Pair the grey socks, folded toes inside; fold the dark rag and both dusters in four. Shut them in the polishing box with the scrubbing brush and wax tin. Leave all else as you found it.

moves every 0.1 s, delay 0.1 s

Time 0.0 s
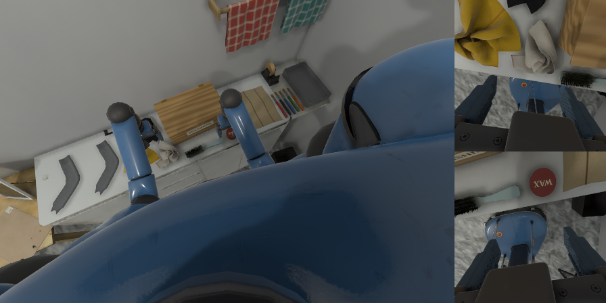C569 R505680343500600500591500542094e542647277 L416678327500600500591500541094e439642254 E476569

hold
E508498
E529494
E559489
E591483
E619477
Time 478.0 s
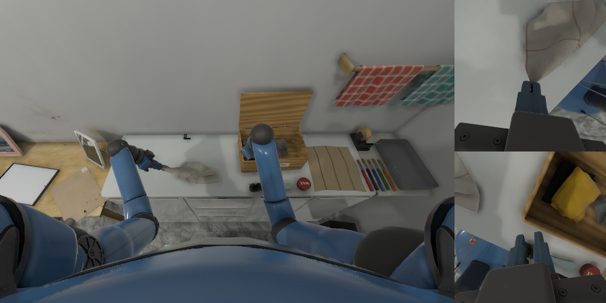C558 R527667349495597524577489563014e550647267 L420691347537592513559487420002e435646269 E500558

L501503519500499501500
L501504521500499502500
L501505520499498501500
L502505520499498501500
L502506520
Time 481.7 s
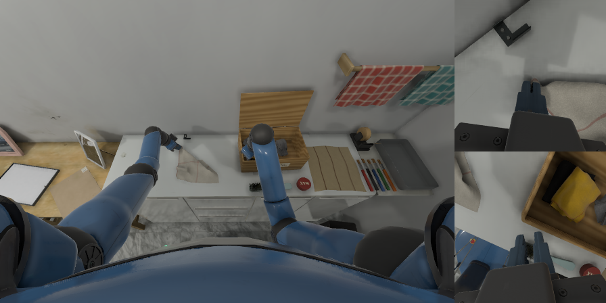C558 R527667349495597524577489563014e550647267 L431714391526592528568503427002e433626304 E500558

L500499500
hold
hold
hold
hold
R498500499500503501518 L499499500
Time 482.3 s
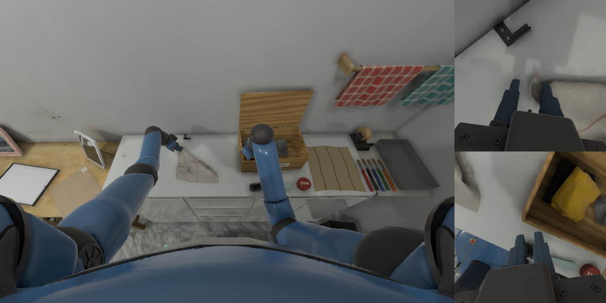C558 R527667349495597524577489563014e550647267 L431714391526592528568503427032e433626304 E500558

R496500498499507501500 L498497500
R494502497499511502500 L497494499500501501500
R491503496498514503500 L497492498
R488505495498516504500 L498489499499501501500
R486506495498516504500 L499488498499502502500
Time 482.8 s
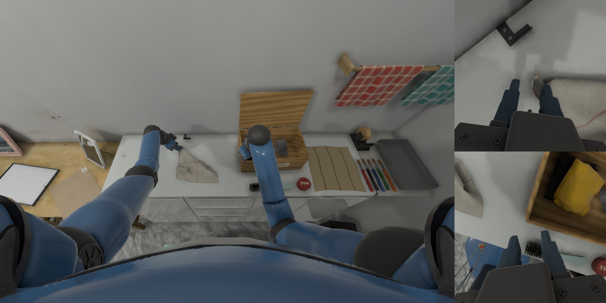C558 R525668348496597523586492550032e549647267 L430712391526593528568503427032e433628302 E500558

R487507495497516504500 L499487496499506504500
R488507495497516503500 L499486492498511505500
R488509495497516503500 L500484487498513506500
R487511494497516503500 L500483482499513506500
R486513493497516503500 L499483478499513506500
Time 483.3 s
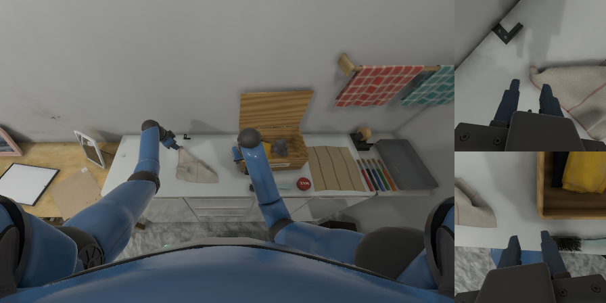C558 R517673345496598519598500521032e547647266 L429704387522595522556506417032e435631298 E500558

R485514493497516503500 L499483477498513506500
R485514494497516503500 L500487477498513506500
R485514495497516503500 L500491477498514506500
R486513496498516503500 L500496479498515505500
R488513497498515502500 L501500481499515504500
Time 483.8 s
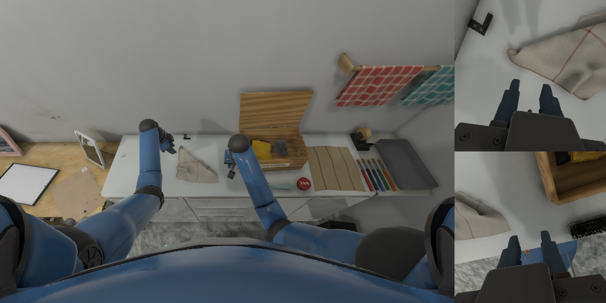C558 R509680342496599514599506490032e545647265 L429696375515598515533509406032e438639288 E500558

R488513496498514502500 L503502481499516503500
R488513496498513502500 L504502480499516503500
R488514496497513501500 L504503479500516504500
R488514497497514501500 L505503479500516504500
R488514497498514501500 L505503481499516503500
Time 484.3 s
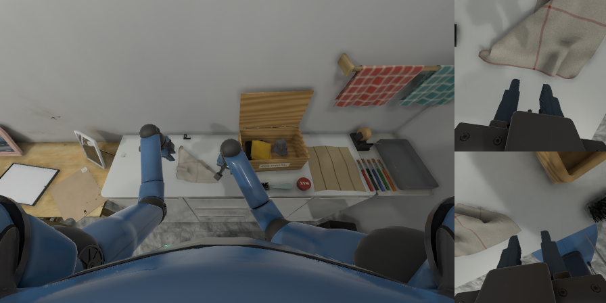C558 R502688340496599511593507463032e544647266 L430697364511599510502510400032e441643280 E500558

R489514497498514501500 L505504482499517503500
R491513499498514501500 L505505483499517503500
R491513499498513502500 L505505484500516503500
R490516499498513502500 L506506482500516503500
R489520499499513501500 L507509479501516503500
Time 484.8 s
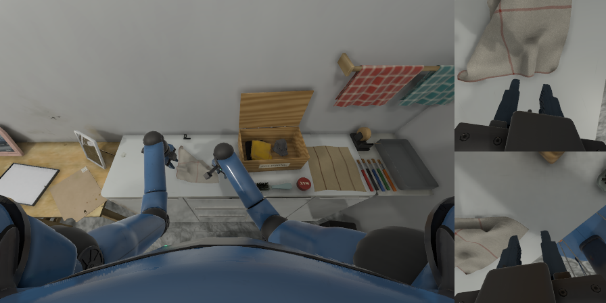C558 R497696339497600508579507440032e541646267 L433699354508600506471508405032e443646272 E500558

R489520500499513501500 L507511480501516503500
R490518500499512502500 L507513483501516502500
R493514501499510502500 L506511489501513501500
R497509501499507501500 L504508494500508501500
R499504500 L502503498500504501500
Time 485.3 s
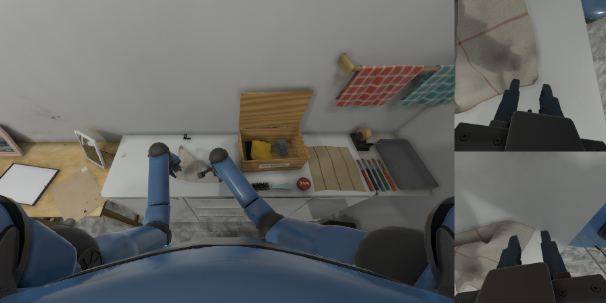C558 R491706339496600506563507423032e539645270 L437705345505600506444508418032e446649262 E500558

L501501499
hold
hold
L498501500500501500500
L495504500500502500500
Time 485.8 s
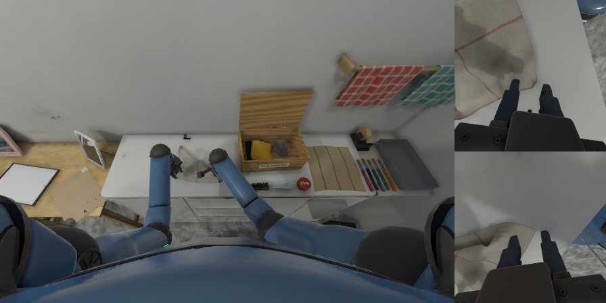C558 R491707339496600506561507421032e538645270 L437706344504600506441507420032e446649262 E500558

L492506500500504500500
L491508499500506500500
L492510500500507500500
L494511500500506500500
L497512500501504500500
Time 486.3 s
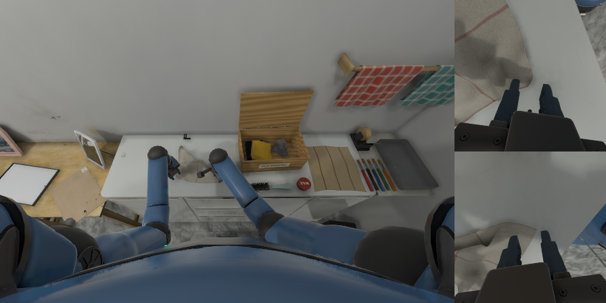C558 R491707339496600506561507421032e539645270 L433711344505600505433507426032e445649262 E500558

L500512500
L500510500
L500506500
L500503500
hold
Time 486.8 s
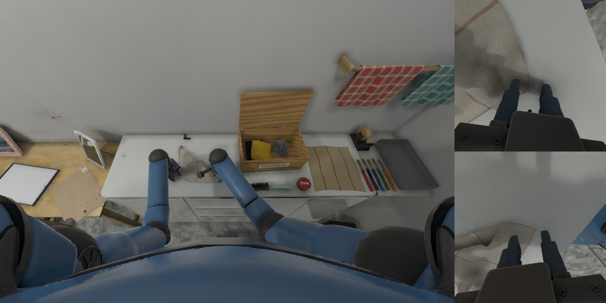C558 R491707339496600506561507421032e538645270 L433716344505600506431508428032e445649263 E500558

hold
hold
L500501500
L500502500
L500503500
L500504500499500501500
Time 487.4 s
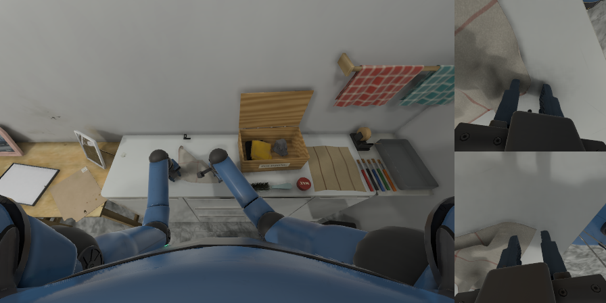C558 R491707339496600506561507421032e538645270 L433717344505600506431508428032e445649263 E500558

L501504500
L501504500
hold
L500500500
hold
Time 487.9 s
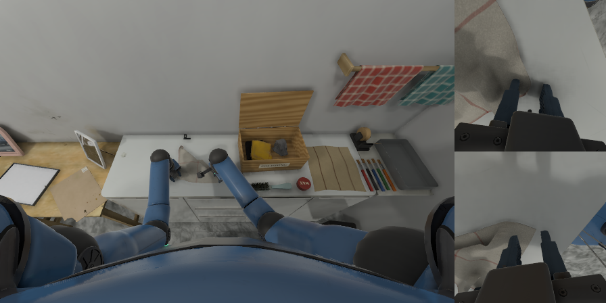C558 R491707339496600506561507421032e538645270 L433718344504600504431506428032e445648264 E500558

hold
hold
hold
hold
hold
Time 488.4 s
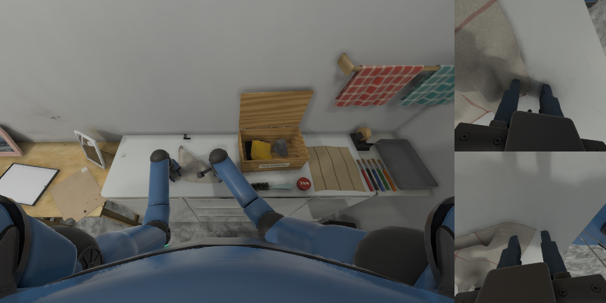C558 R491707339496600506561507421032e538645270 L433718344504600505431506428032e445649264 E500558

L500501500
hold
hold
L500501500500500500496
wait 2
L501501500501500499496
hold
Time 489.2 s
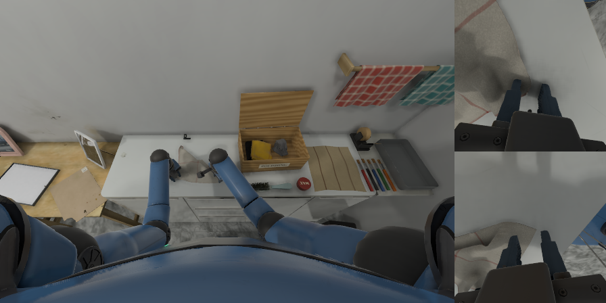C558 R491707339496600506561507421032e539645270 L433718344504600504431506428024e445648264 E500558

L500501500500500500496
hold
L501501500500500500496
hold
L500501500500500500496
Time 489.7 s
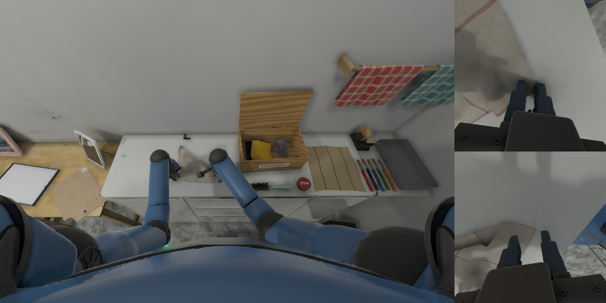C558 R491707339496600506561507421032e538645270 L433718344504600505431506428016e445649263 E500558

hold
L500501500500500500497
hold
L500501500500500500497
hold
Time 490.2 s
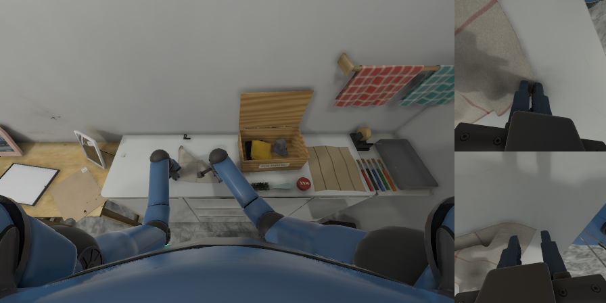C558 R491707339496600506561507421032e538645270 L433718344505600505431507428003e445649264 E500558

L500502499500500500497
hold
hold
L499502499500500500505
hold
L500501499
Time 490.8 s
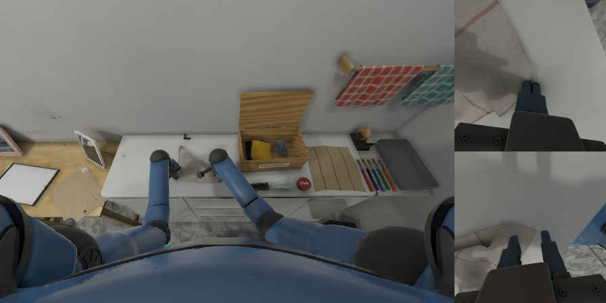C558 R491707339496600506561507421032e538645270 L433718344505600505431507428001e445649263 E500558

hold
L500502500
hold
hold
L500501500
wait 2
R499502499 L500501500499499499500
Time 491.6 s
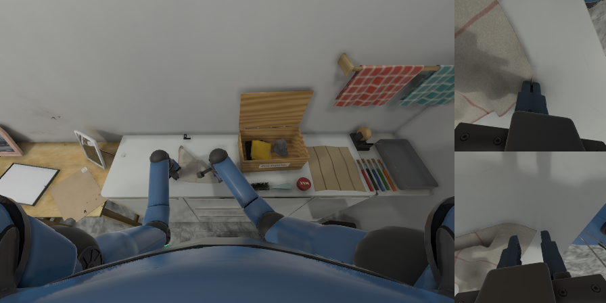C558 R491707339496600506561507421032e538645270 L433718344505600505431507428002e445649263 E500558

R497504498500501500500 L501500500499498499500
R496507497500502500500 L502498500499496498500
R495509497500502500500 L503496500499495496500
R496511498500502500500 L503494500498494495500
R498511499500502500500 L504494499498493496500
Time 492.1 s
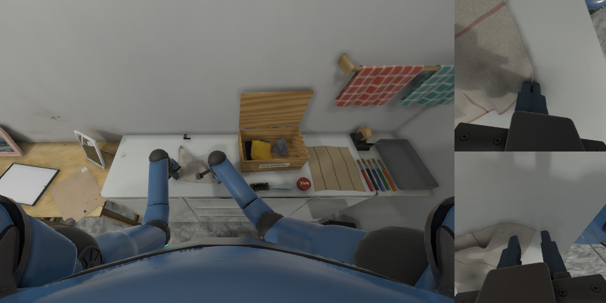C558 R489710338496600506559507420032e538645269 L434717344508600504435508424002e444648264 E500558

R499511499 L506494499498491495500
R500510500 L508495498499491495500
R500508500 L507496499499493496500
R500505500 L505497498499495497500
R500502500
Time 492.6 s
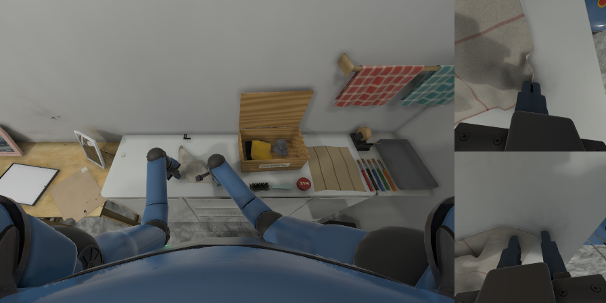C558 R489716338496600506558507419032e537645270 L437714343516599503448511415002e444648264 E500558

hold
hold
hold
R500501499
R500503499
R500504499
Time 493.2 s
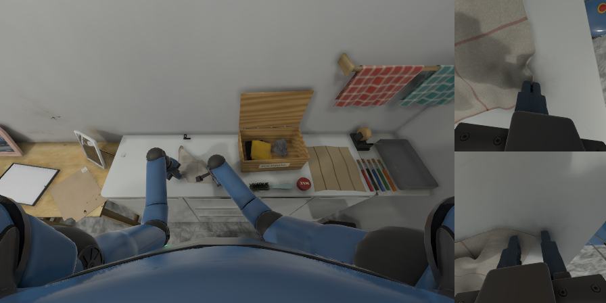C558 R489717338496600506558507419032e537645270 L437714343517598503450511414002e444648264 E500558

R500504500
R500503500
R500500500
hold
hold
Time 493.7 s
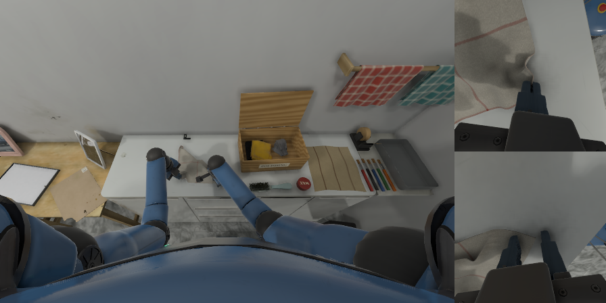C558 R489718338496600505558507419032e537644271 L437714343517598503450511414002e444648264 E500558

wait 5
R500501500
hold
hold
R500501500500500500496
hold
hold
hold
hold
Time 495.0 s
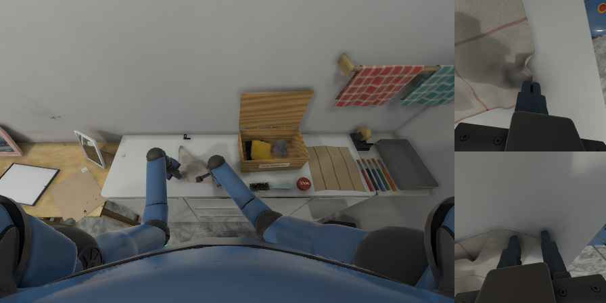C558 R489718338496600505558506419032e537644271 L437714343517598503450511414002e444648264 E500558

R499501501501500501496
hold
R500501501500500500496
hold
R500501501500500500496
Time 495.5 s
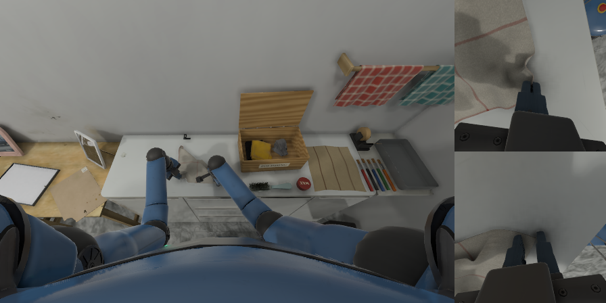C558 R489718338496600506558507419021e537645271 L437714343517598503450511414002e444648264 E500558

hold
R500501500500500500496
hold
R500502500500500500497
hold
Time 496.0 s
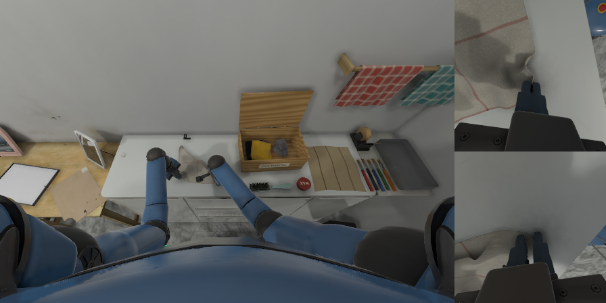C558 R489718338496600505558507419013e537644271 L437714343517598503450511414002e444648264 E500558

R500502499500500500497
hold
R501502499500500500497
hold
hold
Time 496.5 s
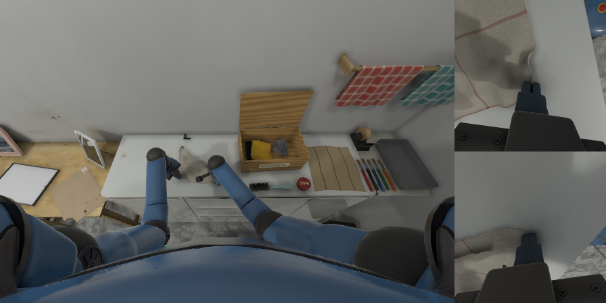C558 R489718338496600506558507419000e537645271 L437714343517598503450511414002e444648264 E500558

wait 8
R501499499
R501497499
R501494499
R501491499
R500490499
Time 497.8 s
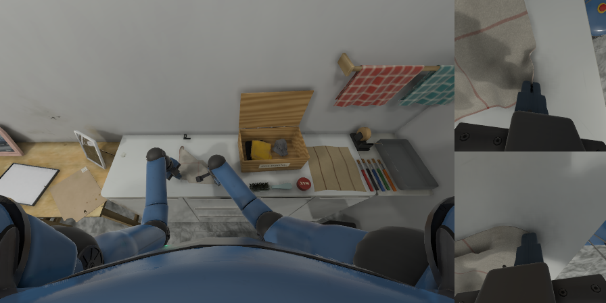C558 R489716337496600506558507419000e537645270 L437714343517598503450511414002e444648264 E500558

R500490499
R500492500
R501495500
hold
hold
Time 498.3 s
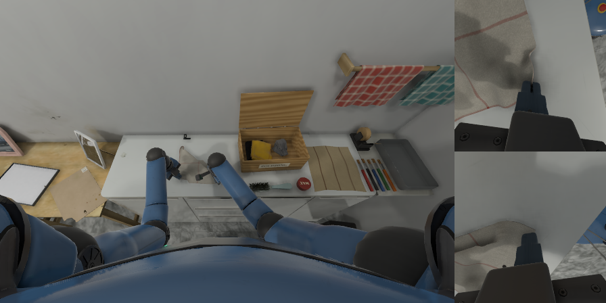C558 R489712337496600506558507419000e538645269 L437714343517598503450511414002e444648264 E500558

hold
R499500500499500500537
hold
R500499500
hold
hold
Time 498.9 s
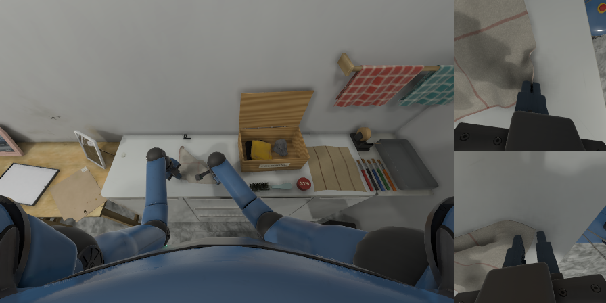C558 R489712337496600505558506419028e538645270 L437714343517598503450511414002e444648264 E500558

hold
hold
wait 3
R500503500500500499500
R500505500
R500507501499500499500
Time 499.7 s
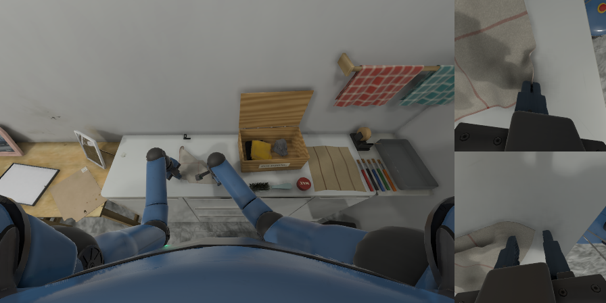C558 R489713337497600505558506419037e537645270 L437714343517598503450511414002e444648264 E500558

R500509502
R500508502499499499500
R500506500
R500503500
hold
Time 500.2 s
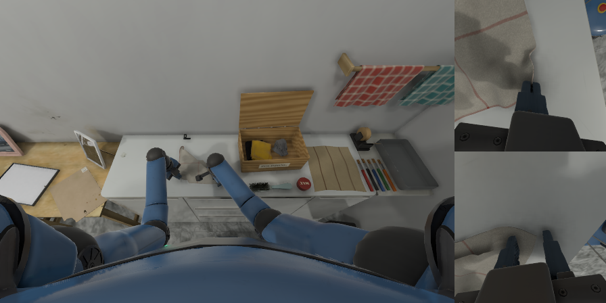C558 R489717338498600503559504419037e536644272 L437714343517598503450511414002e444648264 E500558

hold
hold
R500501500
R500503500500501500500
R500503500
R500503500
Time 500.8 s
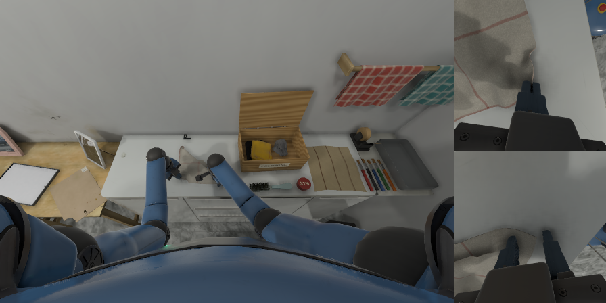C558 R489718338498600503558504419037e536644272 L437714343517598503450511414002e444648264 E500558

R500503500
R500504500
hold
R500500500
hold
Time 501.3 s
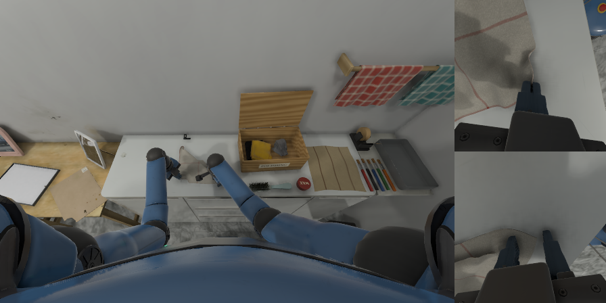C558 R489718338498600503558504419037e535643273 L437714343517598503450511414002e444648264 E500558

hold
hold
hold
hold
hold
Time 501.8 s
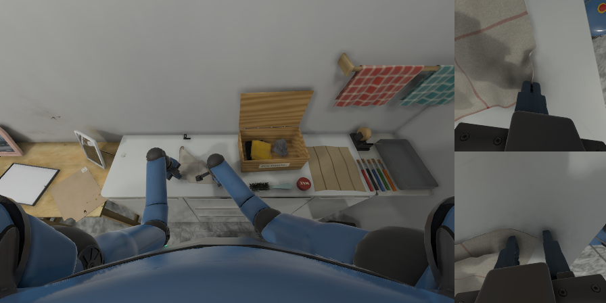C558 R489718338498600503558504419037e536644272 L437714343517598503450511414002e444648264 E500558

R500501500
R500502500
hold
R500503500
hold
hold
R500503500500500500496
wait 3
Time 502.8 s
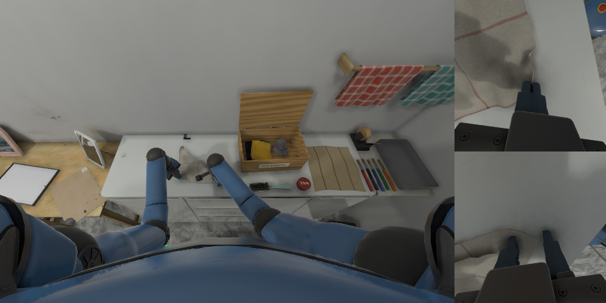C558 R489718338498600503558503419037e535643273 L437714343517598503450511414002e444648264 E500558

R500502499500500500496
hold
R500503500500500500496
hold
R501503499499500500496
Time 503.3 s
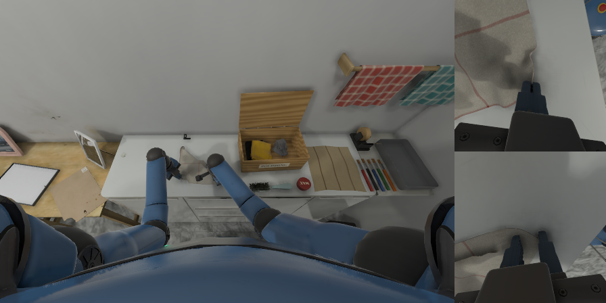C558 R489718338498600503558504419026e536644273 L437714343517598503450511414002e444648264 E500558

hold
R501503499500500499496
hold
R501503499499500500497
hold
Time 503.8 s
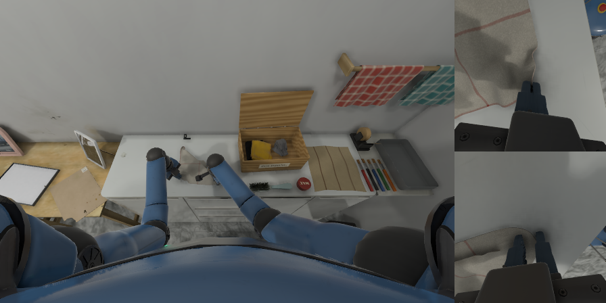C558 R489718338498600504558504419018e536644272 L437714343517598503450511414002e444648264 E500558

hold
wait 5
R501502499500500499496
hold
R501503499
R501503499499500500500
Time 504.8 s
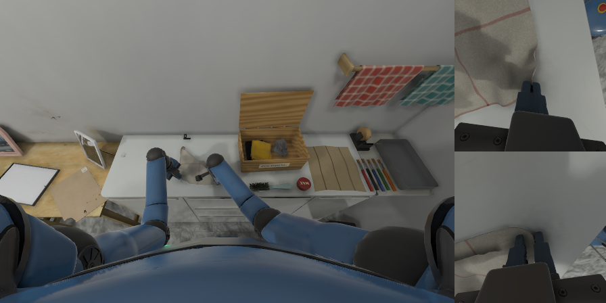C558 R489718338498600504558504419015e536644273 L437714343517598503450511414002e444648264 E500558

R501502498499500500497
hold
R501503499499500500497
hold
hold
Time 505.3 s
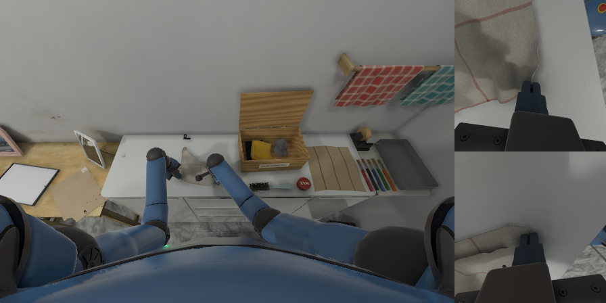C558 R489718338498600503558504419002e536643273 L437714343517598503450511414002e444648264 E500558

R501502499
R501502499500500499497
R501503499
hold
R501502499499500500505
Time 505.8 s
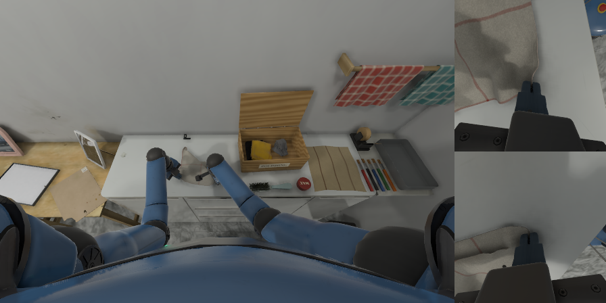C558 R489718338498600503558504419002e535643273 L437714343517598503450511414002e444648264 E500558

hold
hold
R501502499500500500500
hold
hold
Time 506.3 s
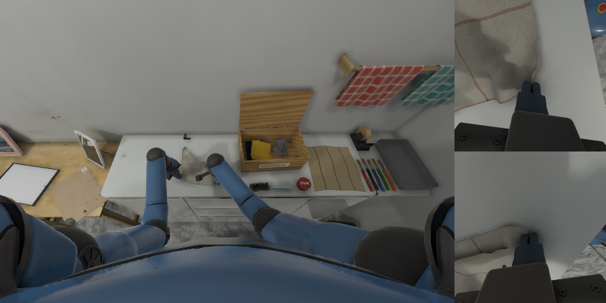C558 R489718338498600503558504419002e536643273 L437714343517598503450511414002e444648264 E500558

R501500500500502501500 L500499500501498499500
R501497500501504503500 L500497500501496498500
R501490501503506506500 L501492499502494498500
R501483502504508508500 L501487499503493497500
R501479502504509509500 L501483499503493496500
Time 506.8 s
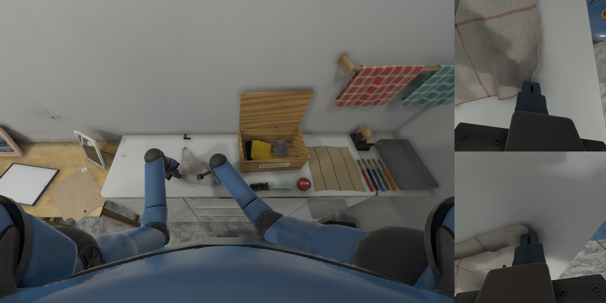C558 R489715338492599506552510415002e538645270 L438711343520598506456515411002e444649262 E500558

R501478501504508509500 L500482499503493495500
R500478502505507509500 L500481499505493494500
R500478503506507509500 L501480500506493493500
R500476502506508509500 L500479499506494493500
R500474501506507509500 L500476499506494494500
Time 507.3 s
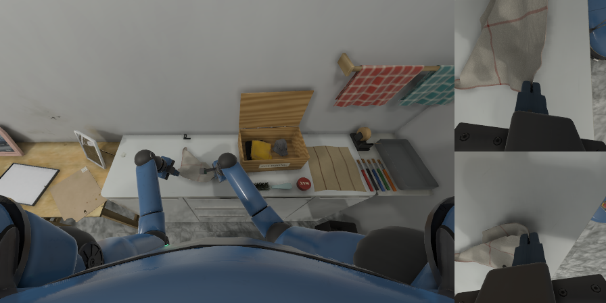C558 R489702340476596518535526410002e545648262 L438701343529594518471527408002e445650256 E500558

R500473501506507509500 L500475499506494494500
R500473501506507509500 L500474499507495493500
R500474502506507508500 L500475499507495493500
R500474502506506508500 L500475499506495494500
R500474501506505508500 L500474499506496494500
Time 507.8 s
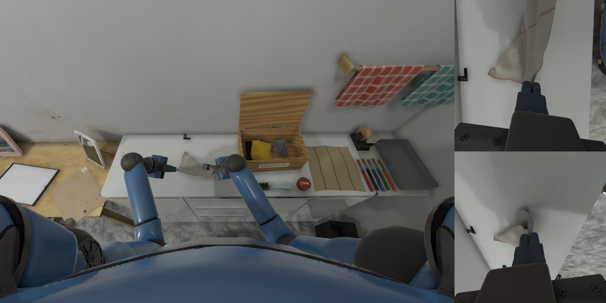C558 R489688341465588532518540410002e550650254 L437687342537587533484541410002e446650251 E500558

R501474500506504506500 L500474498506497494500
R500473499506503506500 L500474497506498494500
R499473499506503506500 L500473498506498494500
R500473499506503506500 L500473498506498494500
R500474498506503506500 L500473498506498494500
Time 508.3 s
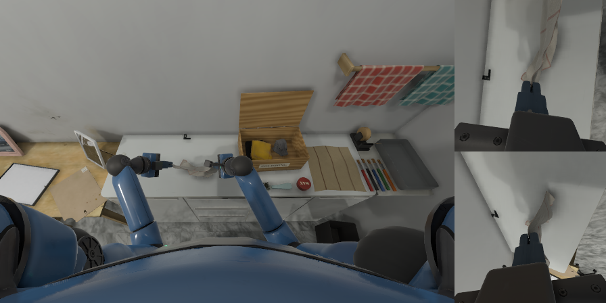C558 R489673340457578545506552415002e553651249 L437672341544578545494552415002e447651248 E500558

R500473499506503505500 L500473498506498496500
R500473499507502503500 L500473498507499497500
R501473498507501501500 L500473498507499498500
R500474498507500501500 L499474498507500499500
R500479499506500500500 L500479499506500500500
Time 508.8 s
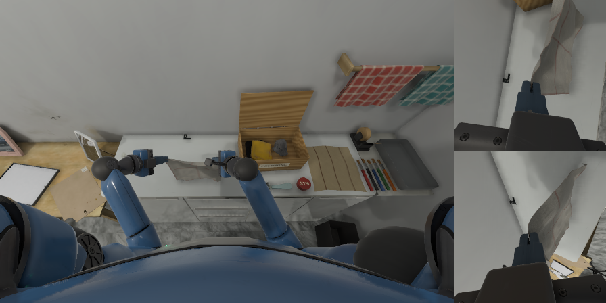C558 R490658339454569555500562422002e555651245 L437657340547569555500562422002e447651246 E500558

R500486500505500500500 L500485500505500500500
R500493501 L500493500
hold
hold
R500500500
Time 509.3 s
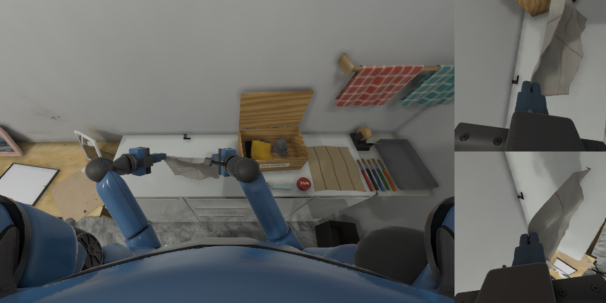C558 R490653339454566559500567425002e555651245 L437652340547566559500567426002e447651246 E500558

hold
hold
hold
hold
hold
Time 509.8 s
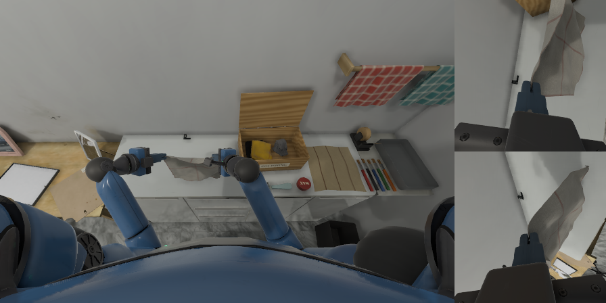C558 R490653339454566559500566425002e555651245 L437652340547566559500567425002e447651246 E500558

hold
hold
hold
hold
hold
